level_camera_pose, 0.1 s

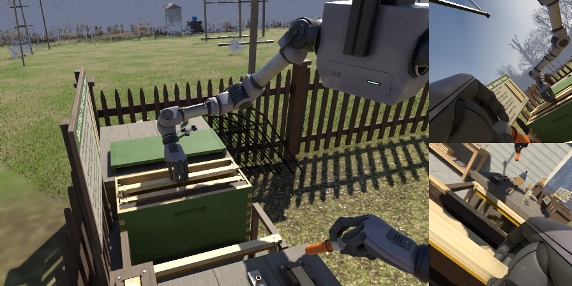R -131 698 1035, 8 98 -16, 36 -18 -92, 21, tips 15 29 124, 22 65 126, 5 65 125, -12 65 121, -31 61 109. L 261 490 481, -59 69 42, 48 71 -51, 16, tips 15 -31 124, 22 -60 124, 5 -63 125, -12 -43 56, -28 -40 51. Base. Camera 783, 0 47 88, 100 1 0
R467674509508598484536482408021t500500500i500500500m500500500r500500500l500500500 L565622370441569542548571449016t500500500i500500500m500500500r500500500l500500500 B500500500

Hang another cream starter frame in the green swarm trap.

R467674509507598484536483408006t504537483i498478492m500489496r500495499l500501500 L565622370441569542548571449001t505465484i499519492m500518491r500501501l500501501
